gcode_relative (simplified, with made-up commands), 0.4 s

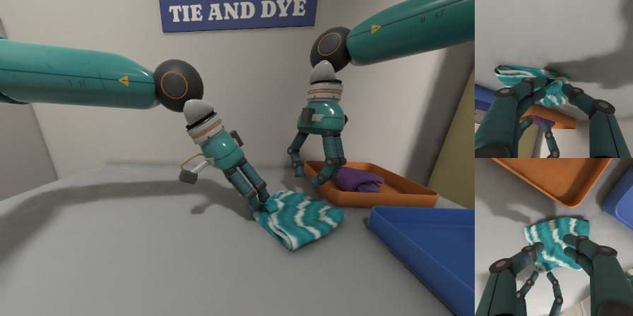R 523 -111 75, -8 7 -99, -82 -57 3, 30, tips 0 -24 145, 12 23 146, -12 23 147. L 482 11 38, 16 -48 -86, 83 54 -14, 23, tips 0 21 146, 12 -20 147, -12 -20 147. Base. Head 6 17. Camera 195 10 208, 95 10 -29, 10 -99 0

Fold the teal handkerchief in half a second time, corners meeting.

T1 G91 G1 X0.0 Y0.0 Z0.0 A0.0 B0.0 C0.0 S30.4
T2 G91 G1 X-3.3 Y-1.2 Z2.8 A11.4 B3.2 C-8.8 S40.5
T2 M100 (thumb) 0.0 4.5 0.0
T2 M100 (index) 0.0 -4.6 0.0
T2 M100 (middle) 0.0 -4.3 -0.1
